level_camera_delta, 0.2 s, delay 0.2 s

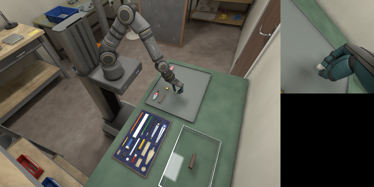R 160 739 576, 0 100 0, 88 0 -47, 7, tips 13 28 104, 18 48 105, 3 48 105. Base. Camera 799, -8 79 61, 99 11 0

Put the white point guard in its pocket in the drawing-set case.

R414500416500500501493t501506498i500496499m500498499 B500500500
